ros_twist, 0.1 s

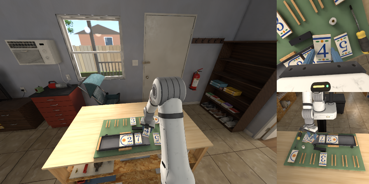R 531 -22 82, 8 0 -100, -45 -89 -4, 54. Camera 13 136 749, 87 -14 -48, -16 -99 0

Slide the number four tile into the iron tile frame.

twist: {linear: {x: -0.068, y: 0.021, z: -0.062}, angular: {x: -0.11, y: -0.06, z: 1.11}}
gripper: {position: 0.045}
